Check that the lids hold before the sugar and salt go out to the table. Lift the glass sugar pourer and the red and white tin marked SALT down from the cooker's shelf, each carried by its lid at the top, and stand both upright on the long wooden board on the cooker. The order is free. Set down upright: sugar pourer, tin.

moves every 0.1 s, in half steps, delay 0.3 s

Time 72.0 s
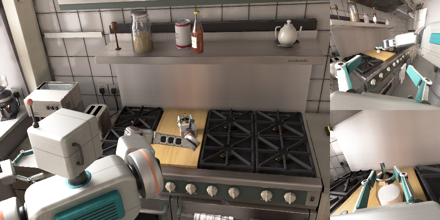C531 R503781685491500600600500509061e433750602 L327741551588507547544527414144e257788454

hold
hold
hold
hold
hold
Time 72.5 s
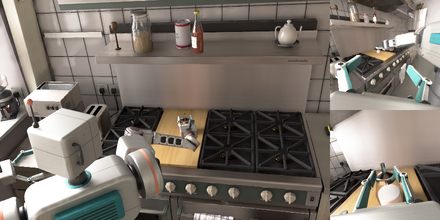C531 R503781685491500600600501509061e433751602 L327741551588507547544527414144e257788454

R500500500500500500526
hold
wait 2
R502500499
R500490496
R501476493502502499500
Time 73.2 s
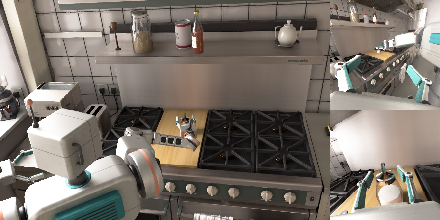C531 R503781685491500600600500509086e433751602 L327741551588507547544527414144e257788454

R500448487
R501420481503504501529e477454499
R499392480503506501500e469436496
R495374482504508500500e465420494
R493364488504508500500e465412489
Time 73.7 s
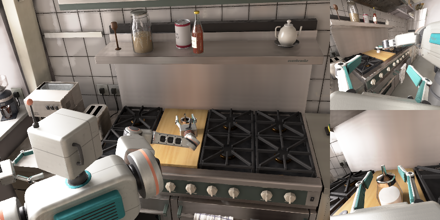C531 R504778684492499600600500508087e431750601 L327741551588507547544527414144e257788454

R492362493504508500500e465406485 Le500500500
R489362497504508500500e465404480
R487360500504508500500e466400475
R488360502504508500500e466402470
R487360505504508500500e465422469
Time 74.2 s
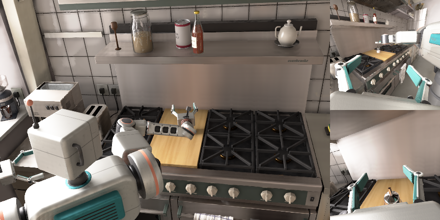C531 R503753681497497600600500503116e425734600 L327742551588507547544527414144e257788454

R487360505504508500500e463460472
R487360505504510500500e463492477
R486360507504510500500e467502481
R485360510504508500500e476508488
R486360512504508500500e485492490
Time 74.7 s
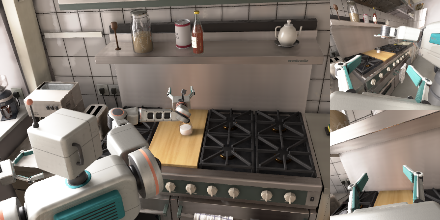C531 R500724681502494600600500498116e418717594 L327741551588507547544527414144e257788454

R488362515506510499500e492492493
R489362522511514499500e490484489
R490362528514520497500e492492493
R494364540518524495500e500500500
R497368549520526494500e505496502
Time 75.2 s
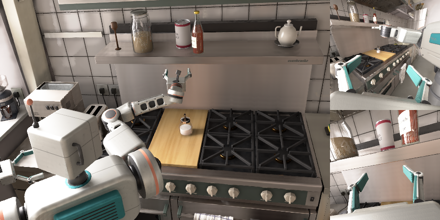C531 R498695683509492599600500491116e413716592 L327741551588507547544527414144e257788454

R501374558522526495500e513484502
R502378564522526495500e523472506
R502378569524526494500e534464509
R506382571522526495500
R510400574518522495500
